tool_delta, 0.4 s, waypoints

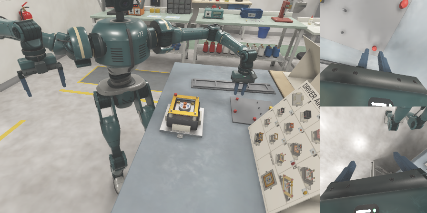R -424 369 671, 0 100 0, 79 0 62, 110. L 436 551 963, 0 100 -1, -100 0 7, 27. Base. Camera 604, 0 56 83, 100 -1 0

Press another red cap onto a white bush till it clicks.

R500500500500500501500 L501499529501500500500 B500500500
